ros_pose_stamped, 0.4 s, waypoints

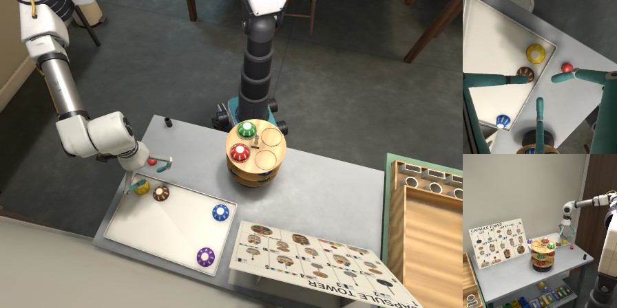R 409 -513 79, -1 0 -100, -81 59 1, 50, tips 0 -31 171, 27 15 170, -27 16 170. Base. Camera 764 -328 879, -40 10 -91, 27 96 -1
pose: {position: {x: 0.4094, y: -0.5130, z: 0.0795}, orientation: {x: 0.455, y: -0.891, z: -0.002, w: 0.003}}
gripper: {position: 0.0498}
thumb: {thumb_x: 0.0000, thumb_y: -0.0310, thumb_z: 0.1705}
index: {index_x: 0.0275, index_y: 0.0153, index_z: 0.1702}
middle: {middle_x: -0.0273, middle_y: 0.0158, middle_z: 0.1700}
base: {forward: 0.0000, left: 0.0000, turn_left: 0.000}

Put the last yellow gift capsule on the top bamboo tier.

pose: {position: {x: 0.4152, y: -0.5671, z: 0.0305}, orientation: {x: 0.478, y: -0.878, z: 0.003, w: 0.001}}
gripper: {position: 0.0505}
thumb: {thumb_x: 0.0000, thumb_y: -0.0309, thumb_z: 0.1706}
index: {index_x: 0.0276, index_y: 0.0153, index_z: 0.1701}
middle: {middle_x: -0.0274, middle_y: 0.0158, middle_z: 0.1699}
